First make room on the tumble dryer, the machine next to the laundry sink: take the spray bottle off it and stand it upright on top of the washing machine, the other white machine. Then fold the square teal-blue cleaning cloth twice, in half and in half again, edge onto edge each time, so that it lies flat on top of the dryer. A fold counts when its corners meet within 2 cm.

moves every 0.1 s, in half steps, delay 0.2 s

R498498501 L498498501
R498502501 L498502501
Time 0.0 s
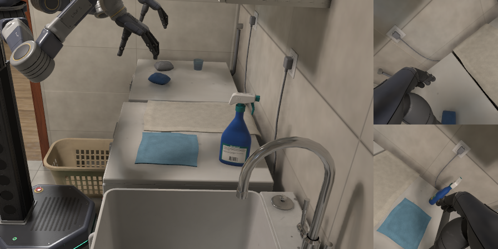C529 R467598551500600500600500504096t515488623i521606624m504606625r487607622l472604602e398592503 L469604676500600500400500496096t515512623i521394624m504394625r487393622l472396602e401596725

R498512501e503514501 L497512499e502514499
R496524500e503528501 L496526500e502528499
R497536499e503538501 L498536501e502538499
R498544501e501544502 L498544501e499546498
R498548501e498546501 L498548501e497546499
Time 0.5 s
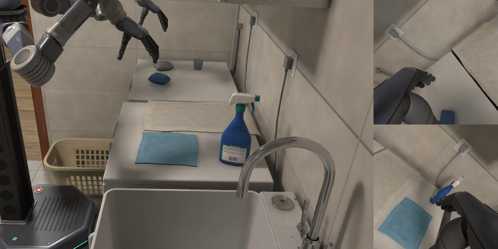C529 R467602551500600500600500504096t515488623i521606624m504606625r487607622l472604602e398596503 L469608676500600500400500496096t515512623i521394624m504394625r487393622l472396602e401599725

R496544501e498542501 L498542501e498542501
R496540501e500540500 L496538501e500540500
R498538501e503540501 L496538500e502540499
R498538501e503540501 L497540499e502540499
R498538501e503540501 L498540501e502540499
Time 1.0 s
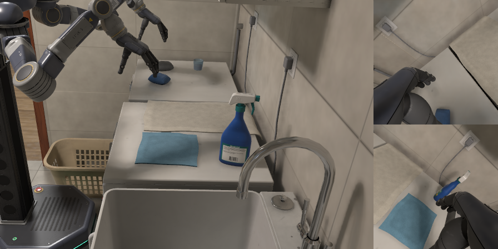C529 R467615551500600500600500504096t515488623i521606624m504606625r487607622l472604602e397607503 L469621676500600500400500496096t515512623i521394624m504394625r487393622l472396602e400611725

R498540501e503542501 L498540501e502544499
R498542501e503544501 L498542501e501544497
R496538501e503542501 L498538501e501540497
R496536500e501538502 L498536501e502538499
R497536499e500538500 L498536501e502538499
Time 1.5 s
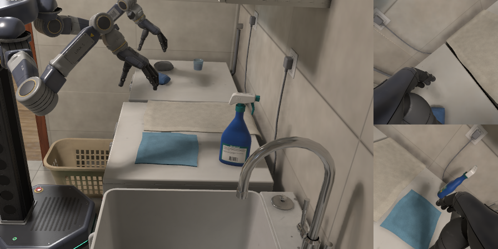C529 R467626551500600500600500504096t515488623i521606624m504606625r487607622l472604602e397619503 L469632676500600500400500496096t515512623i521394624m504394625r487393622l472396602e400623725

R498536501e503538501 L497536499e502538499
R498532501e504534500 L497532499e504534499
R498520501e505524502 L498520501e504526499
L498506501
hold
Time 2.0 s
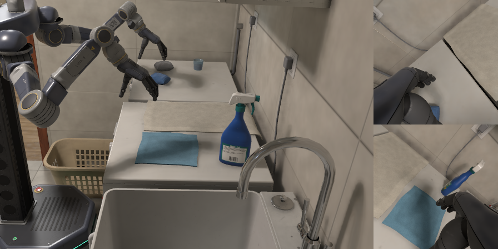C529 R467635551500600500600500504096t515488623i521606624m504606625r487607622l472604602e398630503 L469641676500600500400500496096t515512623i521394624m504394625r487393622l472396602e400633725

hold
hold
hold
R509494497505506496500t500504501i500496501m500496500r500496500l500497502 L494500517
R522486492509512490500t500512501i500488501m500488500r500488500l500491505 L491500540
R537474486515520484500t500511501i500488501m500488500r500488500 L487500567
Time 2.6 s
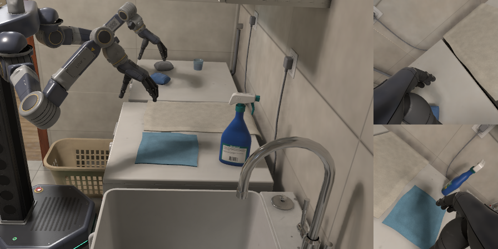C529 R467636551500600500600500504096t515488623i521606624m504606625r487607622l472604602e398631503 L469642676500600500400500496096t515512623i521394624m504394625r487393622l472396602e401635725

R554464480523528476500t500513500i500488500m500488500r500488500l501491504 L483500592
R564460476527532471500t500511500i500489500m500488500r500488500l501491503 L481500610e439514538
R565458474527536471500t500512500i500489500m500488500r500488500l501491502e509514507 L479500615e435508537
R567458475529536470500t500507500i500497500m500498500r500494500e512508510 L477498617
R567458475529536468500t501520498i500491499m500496499r500496500l500495500 L479498615
